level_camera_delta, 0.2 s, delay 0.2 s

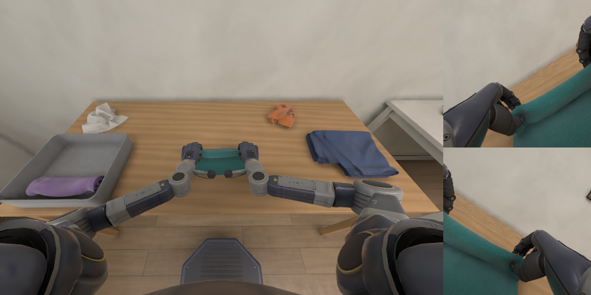R 92 574 424, -10 82 56, 1 -56 83, 8, tips 16 36 124, 21 60 126, 4 59 125, -13 54 122, -28 55 109. L -105 574 422, 10 82 56, 1 56 -83, 8, tips 17 -36 123, 21 -60 126, 4 -59 126, -13 -53 122, -27 -54 109. Base. Head 0 52. Camera 1427, 0 79 62, 100 0 0

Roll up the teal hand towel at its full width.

R501511483495499500492t500515495i499490496m500495498r500499499l500500500 L500511484495501501492t499487495i499511496m500506497r500501499l500500500 E501500
